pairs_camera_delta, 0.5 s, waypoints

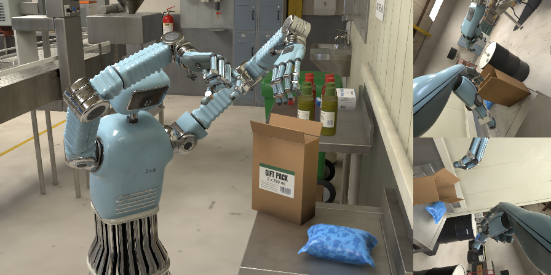R 31 -103 1245, -13 89 -44, 87 -11 -49, 33, tips 18 49 128, 16 128 128, 7 69 80, -10 63 72, -21 61 62. L 240 -121 1416, 30 95 10, 49 -24 84, 108, tips 16 -23 126, 25 -155 127, 7 -155 127, -11 -156 122, -28 -156 103. Camera 618, -1 -95 -30

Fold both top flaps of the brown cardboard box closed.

R: position x=-85 y=+43 z=-18 rotation rx=+12.5 ry=+4.9 rz=-1.0 thumb thumb_x=-1 thumb_y=+0 thumb_z=+0 index index_x=+0 index_y=+0 index_z=+0 middle middle_x=+0 middle_y=+0 middle_z=+1 ring ring_x=+0 ring_y=+0 ring_z=+0 little little_x=+0 little_y=+0 little_z=+0 | L: position x=-45 y=+34 z=-94 rotation rx=-3.0 ry=+11.9 rz=-0.1
